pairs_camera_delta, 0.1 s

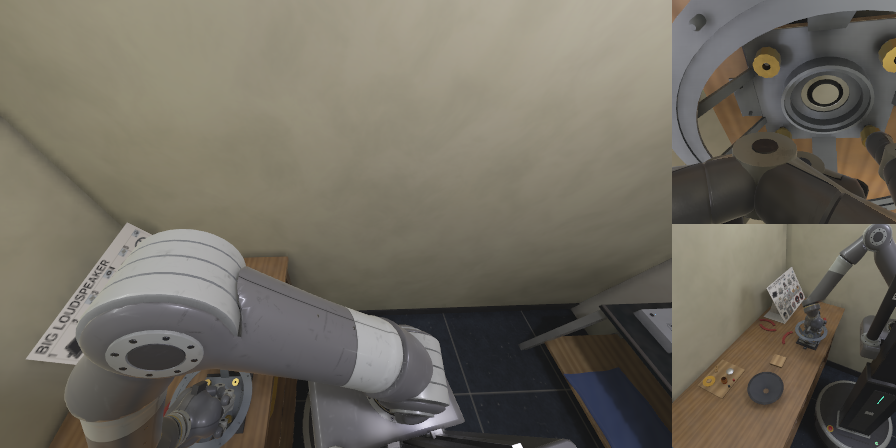R -300 466 624, 10 32 94, -99 -7 13, 24, tips 0 30 122, 30 -53 61, 0 77 181, -30 -55 58. Base. Camera 864, 0 -66 -75

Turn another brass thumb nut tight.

position x=-1 y=+6 z=-4 rotation rx=+0.2 ry=+0.1 rz=-0.1 grip=-1 thumb thumb_x=+0 thumb_y=+0 thumb_z=+2 index index_x=+0 index_y=+1 index_z=+0 middle middle_x=+0 middle_y=-2 middle_z=+0 ring ring_x=+0 ring_y=+1 ring_z=+0 | base forward=+0 left=+0 turn_left=+0.0
